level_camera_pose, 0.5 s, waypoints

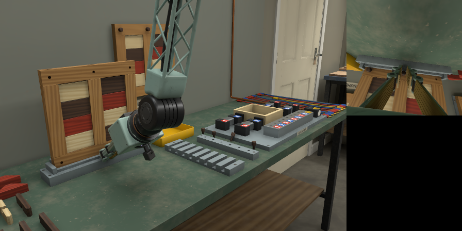R -222 378 874, -56 57 60, -73 0 -68, 17. Base. Camera 412, -1 28 96, 100 3 0
R444595469444557560427500432017 B500500500

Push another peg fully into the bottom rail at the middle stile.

R446595467444557560427500432025
